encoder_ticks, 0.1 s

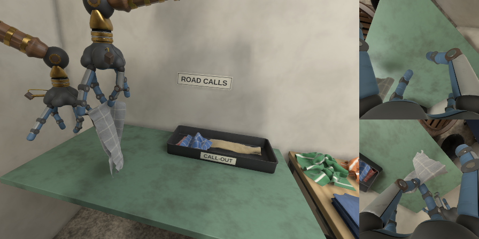R joints 3 97 -103 110 92 -75 19, 458 178 312, 0 0 -100, 4 100 0, 0, tips 0 -9 180, 115 0 177, 0 10 180, -116 0 177. L joints 73 92 -122 117 75 -61 -48, 517 428 148, 0 0 -100, 11 99 0, 55, tips 0 37 179, 146 0 157, 0 -37 179, -146 0 157. Torso joints 476. Base. Camera -42 -196 485, 90 22 -36, 26 -96 6
2078,3155,873,3303,3095,1197,2260,0,0,-9,180,115,0,177,0,10,180,-116,0,177,2881,3090,656,3383,2901,1357,1497,55,0,37,179,146,0,157,0,-37,179,-146,0,157,476,0,0,2048

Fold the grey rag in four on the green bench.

2078,3153,873,3300,3094,1196,2299,0,0,5,172,115,0,177,0,-8,170,-115,0,177,2881,3090,656,3383,2901,1357,1497,55,0,37,179,147,0,157,0,-37,179,-146,0,158,476,0,0,2048
